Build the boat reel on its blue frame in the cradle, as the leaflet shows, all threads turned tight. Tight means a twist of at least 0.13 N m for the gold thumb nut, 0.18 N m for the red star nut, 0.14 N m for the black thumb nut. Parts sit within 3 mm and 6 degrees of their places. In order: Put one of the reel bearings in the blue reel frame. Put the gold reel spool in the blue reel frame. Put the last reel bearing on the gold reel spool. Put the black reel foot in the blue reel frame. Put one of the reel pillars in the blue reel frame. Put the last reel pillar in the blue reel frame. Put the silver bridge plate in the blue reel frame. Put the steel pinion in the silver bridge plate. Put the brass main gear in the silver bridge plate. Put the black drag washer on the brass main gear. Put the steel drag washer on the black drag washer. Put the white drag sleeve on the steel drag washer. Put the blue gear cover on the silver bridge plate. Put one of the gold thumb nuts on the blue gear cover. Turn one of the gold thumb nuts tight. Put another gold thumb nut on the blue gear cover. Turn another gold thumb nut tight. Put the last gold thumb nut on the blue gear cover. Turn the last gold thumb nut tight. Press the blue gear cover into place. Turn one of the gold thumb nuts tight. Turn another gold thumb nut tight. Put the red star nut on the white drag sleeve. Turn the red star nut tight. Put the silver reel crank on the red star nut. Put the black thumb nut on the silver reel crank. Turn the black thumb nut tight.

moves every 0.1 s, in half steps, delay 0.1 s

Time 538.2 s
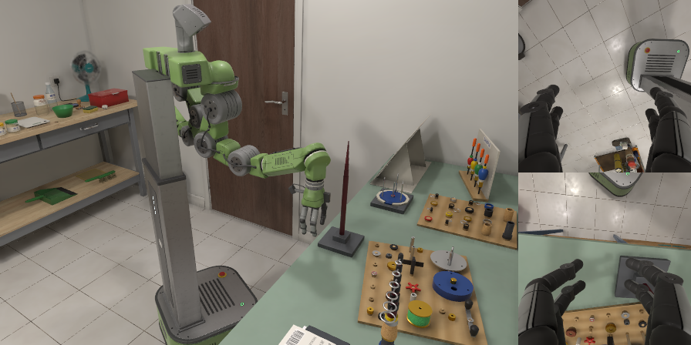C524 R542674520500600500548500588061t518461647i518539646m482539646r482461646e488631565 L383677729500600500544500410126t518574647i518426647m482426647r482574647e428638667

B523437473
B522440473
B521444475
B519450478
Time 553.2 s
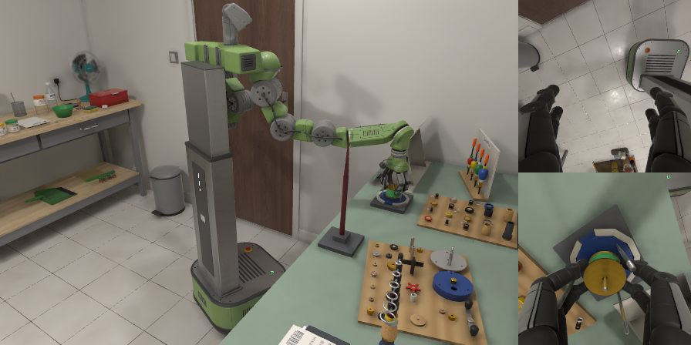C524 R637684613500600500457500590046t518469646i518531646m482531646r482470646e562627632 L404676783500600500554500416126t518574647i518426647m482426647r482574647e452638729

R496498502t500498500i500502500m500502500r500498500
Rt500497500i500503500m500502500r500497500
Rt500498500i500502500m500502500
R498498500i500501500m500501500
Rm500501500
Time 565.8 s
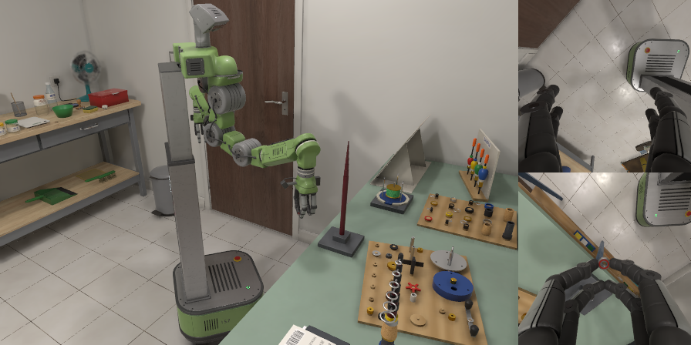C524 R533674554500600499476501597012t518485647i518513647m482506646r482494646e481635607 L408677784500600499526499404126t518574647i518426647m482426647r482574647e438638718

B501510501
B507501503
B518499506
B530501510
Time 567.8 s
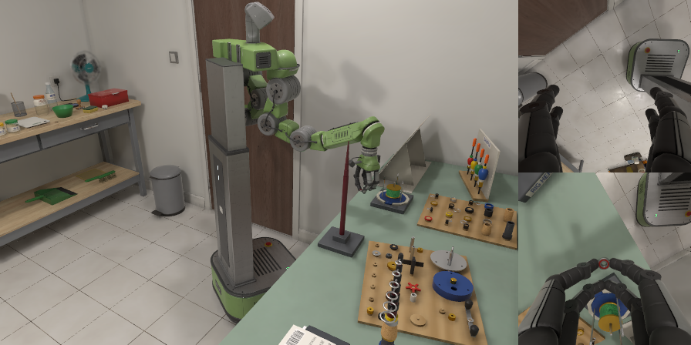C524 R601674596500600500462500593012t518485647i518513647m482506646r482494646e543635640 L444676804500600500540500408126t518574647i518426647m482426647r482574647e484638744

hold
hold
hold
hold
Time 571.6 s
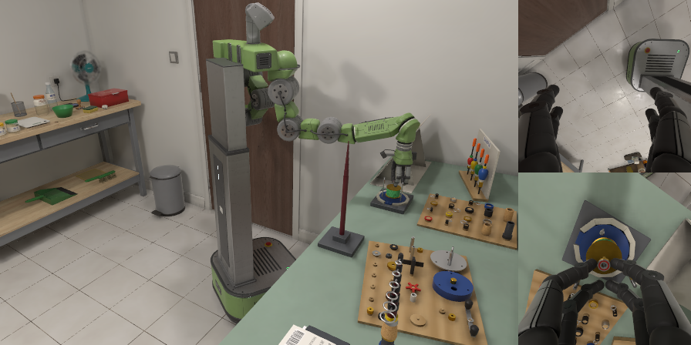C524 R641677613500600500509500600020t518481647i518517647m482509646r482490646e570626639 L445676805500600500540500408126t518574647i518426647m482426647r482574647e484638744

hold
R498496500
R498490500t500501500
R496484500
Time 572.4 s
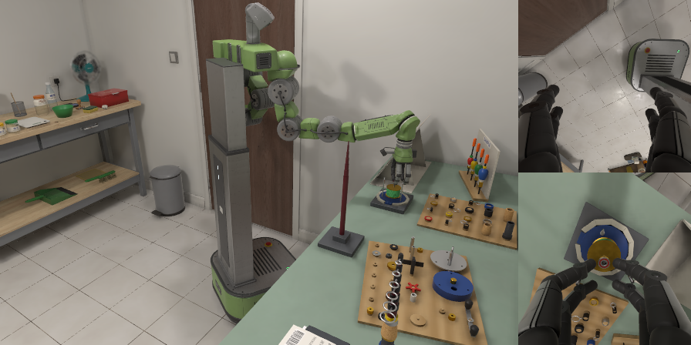C524 R641674613500600500509500600023t518481647i518520647m482519646r482481646e570624639 L444677805500600500540500408126t518574647i518426647m482426647r482574647e484638744

hold
hold
Rt500505500i500494500m500496501r500504501
hold
Rt500505500m500496500r500504500
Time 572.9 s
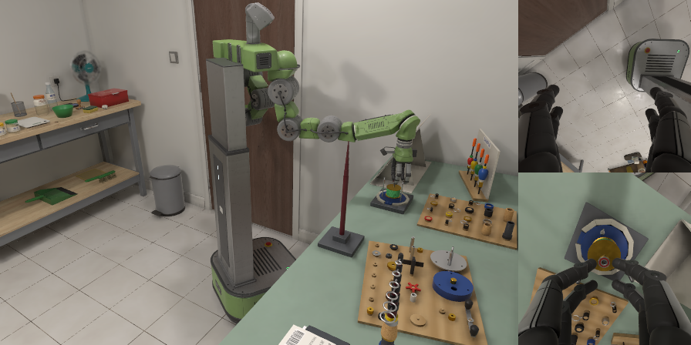C524 R641674613500600500509500600016t518484647i518516647m482517647r482483647e570624639 L445677805500600500540500408126t518574647i518426647m482426647r482574647e484638744

Rt500505500i500494500m500494500r500506500
Rt500505500i500494500m500494500r500506500
Rt500501500i500499500
R496498500m500494499r500506499
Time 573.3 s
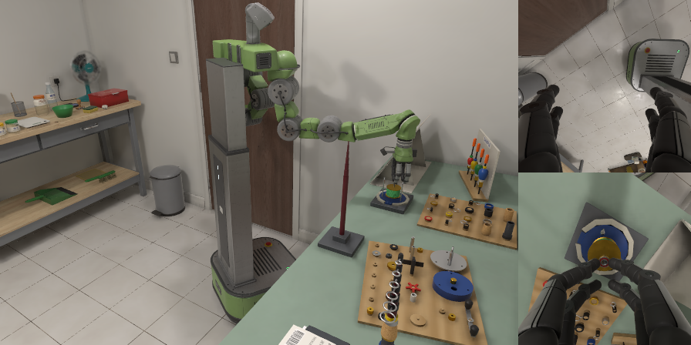C524 R641673613500600500509500600010t518487647i518513648m482512647r482488647e570624639 L444677805500600500540500408126t518574647i518426647m482426647r482574647e484638744

Rm500494500r500506500
Rt500500499i500499499m500494500r500506500
Rt500503499i500496499m500499500r500501500
Rt500506498i500491497m500495497r500505497
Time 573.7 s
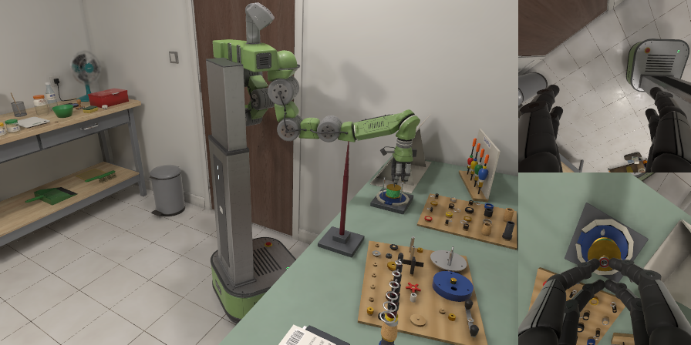C524 R641673613500600500509500600011t518486647i518514647m482507648r482493647e569624639 L445677805500600500540500408126t518574647i518426647m482426647r482574647e484638744

Rt500508497i500489496m500493495r500507495
Rt500507498m500492496r500508496
Ri500492496m500492496r500508496
Rt500505498i500491496m500491496r500509496
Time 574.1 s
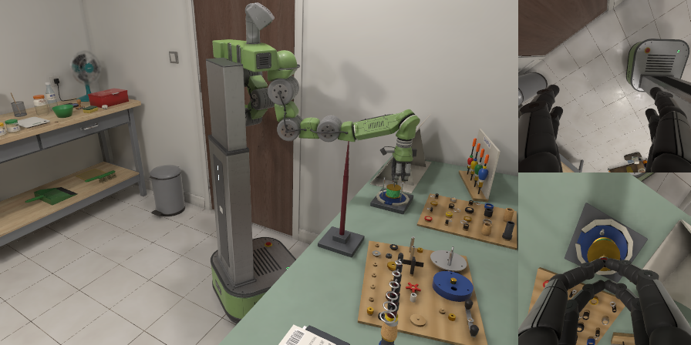C524 R641673613500600500509500600001t518492645i518509646m482506646r482494646e570624639 L444677805500600500540500408126t518574647i518426647m482426647r482574647e484638744

Ri500489495m500490495r500510495
Rt500506497i500488495m500488495r500512495
R498508498
R498522498
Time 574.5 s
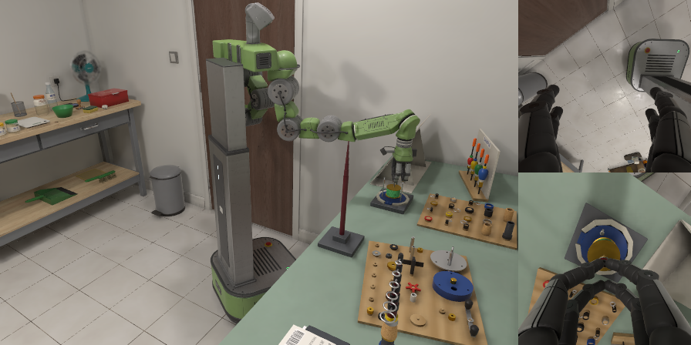C524 R641673613500600500509500600001t518492645i518509646m482505646r482494646e570624639 L444677805500600500540500408126t518574647i518426647m482426647r482574647e484638744

R498534498
R498536498
R498536498
R498534498
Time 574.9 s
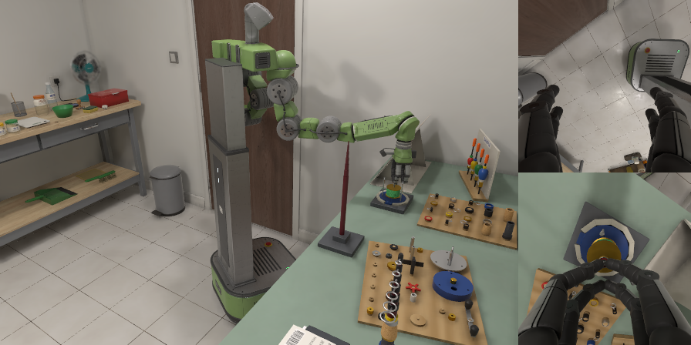C524 R641675613501600500509500600002t518492645i518509645m482505646r482494646e570625639 L444677805500600500540500408126t518574647i518426647m482426647r482574647e484638744

hold
hold
R498538498
R498548498
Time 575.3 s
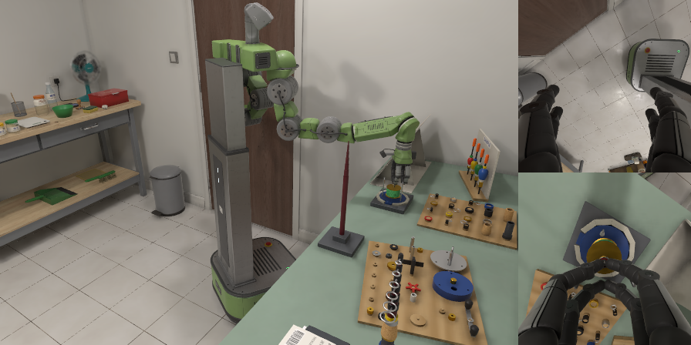C524 R641676613500600500509500600002t518492644i518510645m482505646r482494646e570625639 L444677805500600500540500408126t518574647i518426647m482426647r482574647e484638744

R498554500
R498552500
R498544500
hold
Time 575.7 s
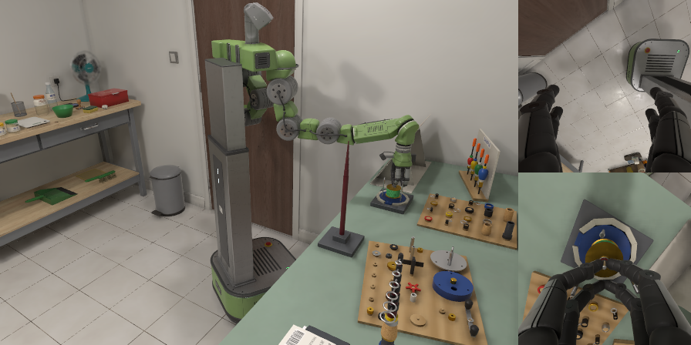C524 R641679613500600500509500600002t518492644i518510645m482505646r482494646e570627638 L444677805500600500540500408126t518574647i518426647m482426647r482574647e484638744

hold
R498520498
R498502498
R498498498t500503500i500492498m500494497r500506497
Rt500497501i500500499m500504499r500497499
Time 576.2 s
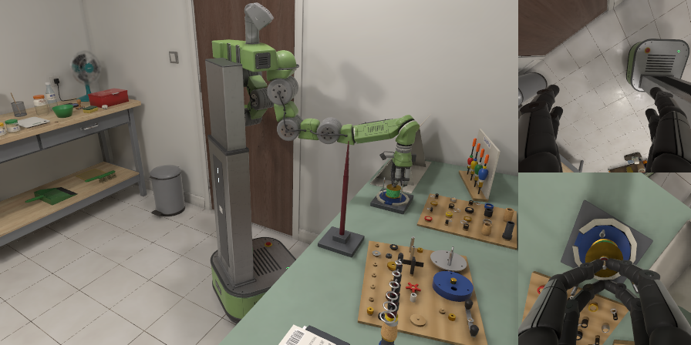C524 R641679613499600500509500600002t518492645i518510645m482505646r482494646e570626638 L444677805500600500540500408126t518574647i518426647m482426647r482574647e484638744

Rt500492502i500506501m500510501r500490501
R498500500t500492502i500507501m500510501r500490501
Rt500492501i500507501m500508501
Rt500497500
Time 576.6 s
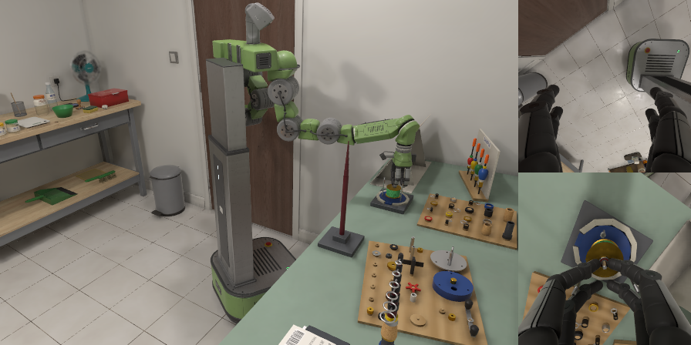C524 R641679613500600500509500600014t518485647i518515646m482514647r482486646e569627639 L444676805500600500540500408126t518574647i518426647m482426647r482574647e484638744

Ri500501500
Rt500501500
hold
hold
R498482500
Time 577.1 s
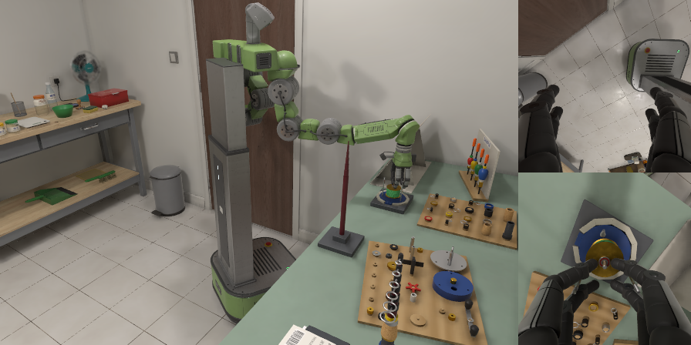C524 R641679613500600500509500600018t518483647i518517647m482516647r482484647e569627639 L444676805500600500540500408126t518574647i518426647m482426647r482574647e484638744

R498466500
R498450500
R496442498t500499500i500501500m500502500r500498500
R488440485500506500500
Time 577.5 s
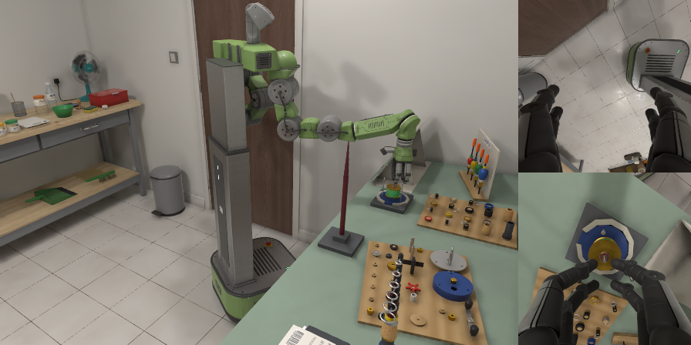C524 R641671613500600500509500600018t518483647i518517647m482516647r482483647e569624639 L445676805500600500540500408126t518574647i518426647m482426647r482574647e484638744

R478446462500514500500
R461466425500524500500
R446484395502534500500e482494456 Le500498500
R433502374502542502500
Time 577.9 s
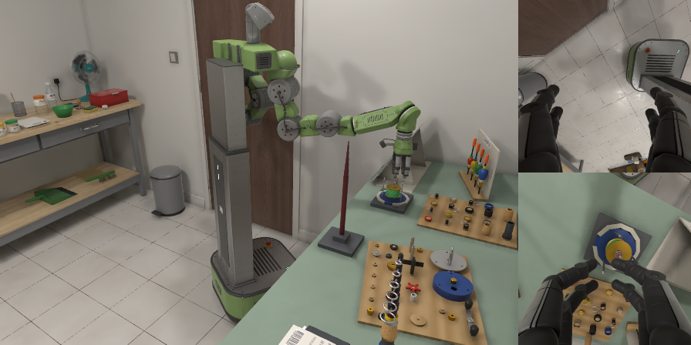C524 R634662599500600500525500597019t518482647i518518647m482518647r482482647e567617633 L444677805500600500540500408126t518574647i518426647m482426647r482574647e484638744

R430510364500544500500
R428516360498546500500
R426516363498546500500
R426516363498546500500
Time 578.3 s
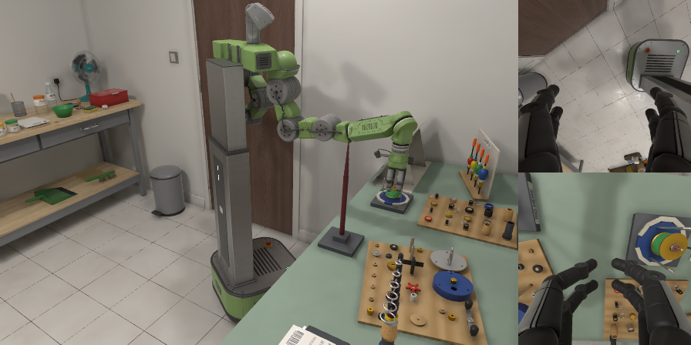C524 R622665573500600501551499586019t518482647i518518647m482518647r482482647e564617623 L444676805500600500540500408126t518574647i518426647m482426647r482574647e484638744

R428516364498546500500
R433518370498544500500
R438522381498540500500
R453530410498528500500
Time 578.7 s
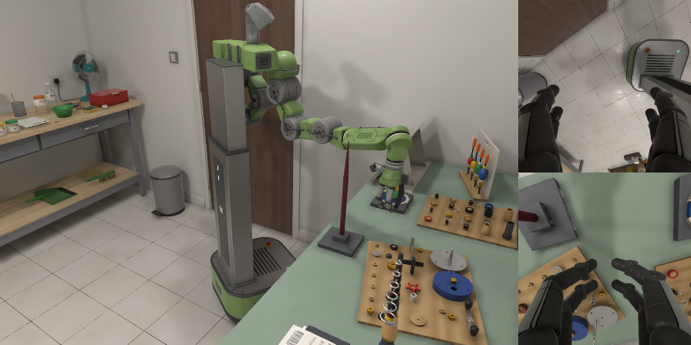C524 R606670543500600502578499563019t518482647i518518647m482518647r482482647e561614603 L444676805500600500540500408126t518574647i518426647m482426647r482574647e484638744

R470532445496518500500
R486522475496508500500
hold
hold
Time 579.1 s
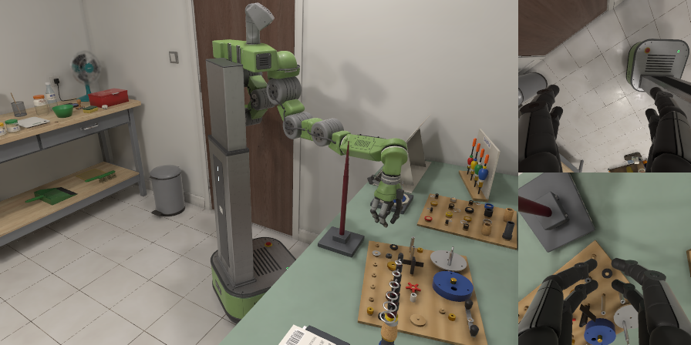C524 R602674535500600501583500556019t518482647i518518647m482518647r482482647e560614599 L444676805500600500540500408126t518574647i518426647m482426647r482574647e484638744

hold
hold
hold
R500500502
hold
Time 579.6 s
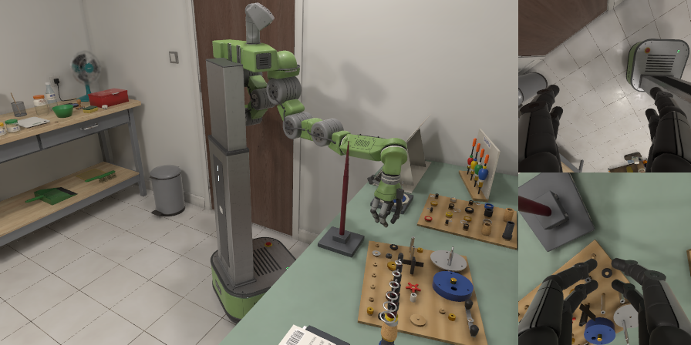C524 R602674535500600500583500556019t518482647i518518647m482518647r482482647e560615599 L444676805500600500540500408126t518574647i518426647m482426647r482574647e484638744

hold
R500498502
hold
hold
B503498498
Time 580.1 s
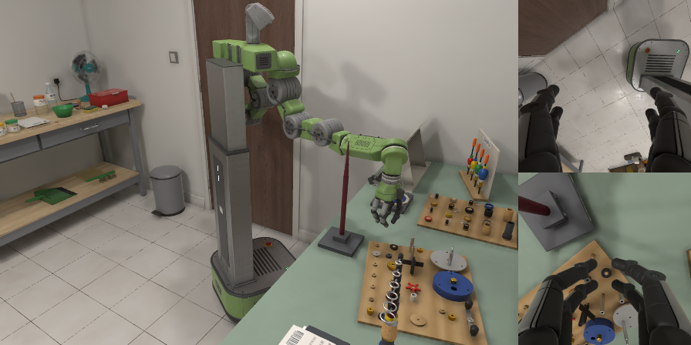C524 R603674535500600500583500556019t518482647i518518647m482518647r482482647e560615599 L444676805500600500540500408126t518574647i518426647m482426647r482574647e484638744

B510492493
B521483485
B532474476
B541467470
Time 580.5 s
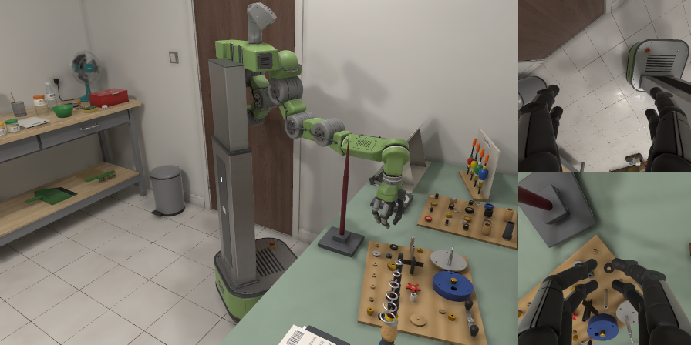C524 R603673530501600500584500554019t518482647i518518647m482518647r482482647e563615596 L453677804501600500537499407126t518574647i518426647m482426647r482574647e490638742

B547462466
B549460464
B548461464
B545463467
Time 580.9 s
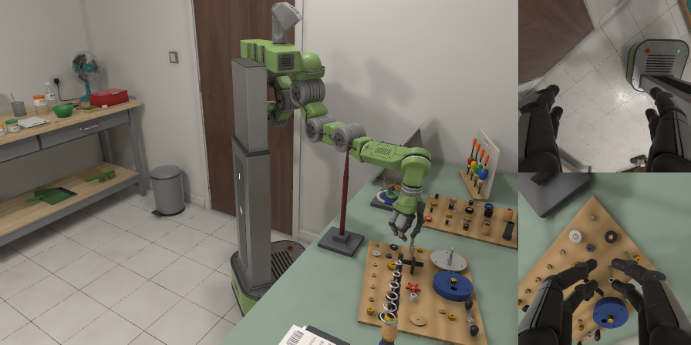C524 R613675511499600500589500545019t518482647i518518647m482518647r482482647e576615582 L490676799500600500528500404126t518574647i518426647m482426647r482574647e517638735

B539468471
B530475477
B520484484
B510493493
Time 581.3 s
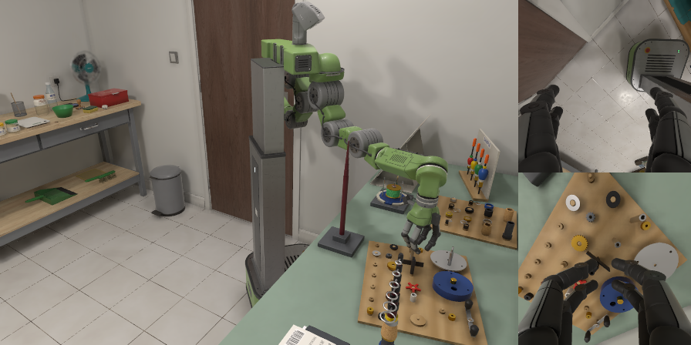C524 R617675496499600501592500538019t518482647i518518647m482518647r482482647e587615569 L518676792499600500520500402126t518574647i518426647m482426647r482574647e541638726

hold
hold
hold
hold
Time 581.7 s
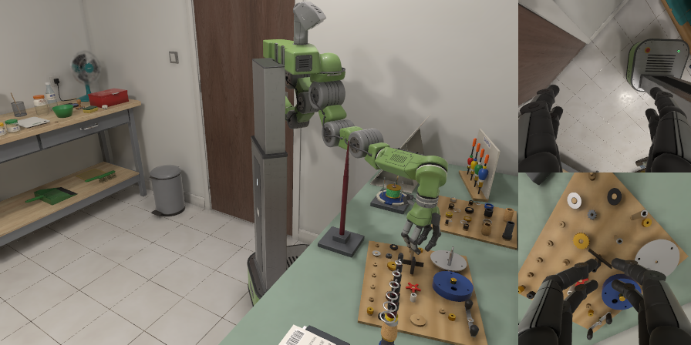C524 R616674496500600500593500538019t518482647i518518647m482518647r482482647e588615567 L518677793500600500520500402126t518574647i518426647m482426647r482574647e544638725

hold
hold
hold
hold
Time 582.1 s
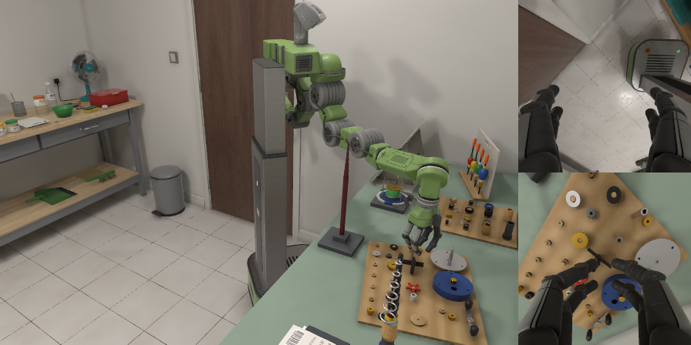C524 R617675495500600501593500538019t518482647i518518647m482518647r482482647e588615567 L519676792500600500520500402126t518574647i518426647m482426647r482574647e545638724

hold
hold
R498496501 L500496500
R500484500e499484498 L500484500e499486498
